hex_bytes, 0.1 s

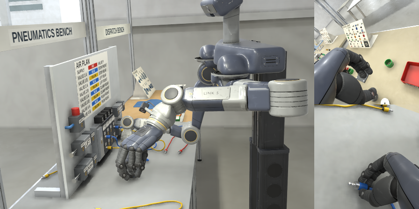R -144 694 1496, 29 96 3, -47 17 -87, 8, tips 13 34 125, 25 56 126, 6 59 126, -10 43 56, -22 42 51. L -92 406 877, -16 98 -13, 76 21 62, 27, tips 15 -26 124, 24 -67 125, 6 -68 125, -10 -40 66, -21 -39 60. Base. Camera 1557, -1 24 97, 100 5 0

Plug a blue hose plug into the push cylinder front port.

800800800800800800A2A80277280C7F285E8007F58427FF8007F08377FF7E4828800800800800800800B7E800800800800800800800800800800800800800800800800800800
